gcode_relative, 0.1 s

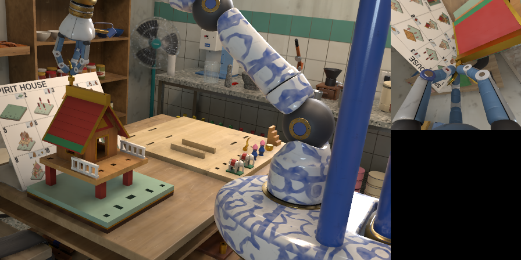R 686 112 337, 25 -1 -97, -49 86 -13, 4, tips 0 -9 146, 8 5 146, -10 5 146. Base. Camera -202 898 555, 50 -81 -30, -84 -54 8

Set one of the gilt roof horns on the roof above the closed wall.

G91 G1 X0.5 Y0.3 Z-2.0 A0.1 B0.6 C0.0 S0.0
